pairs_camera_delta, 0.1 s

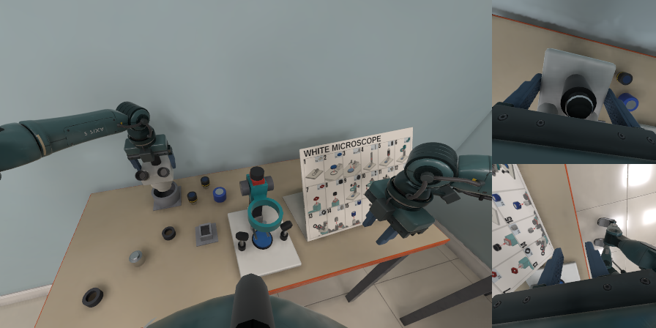R 305 158 474, -1 75 66, 24 65 -72, 37. L -299 9 676, -5 63 77, 97 -15 19, 96. Base. Camera 617, 0 -75 -66

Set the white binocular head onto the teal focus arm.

R: position x=+0 y=+1 z=-1 | L: position x=+28 y=-5 z=-29 rotation rx=+0.1 ry=+0.0 rz=+0.0 grip=-10 | base forward=+0 left=+0 turn_left=+0.0
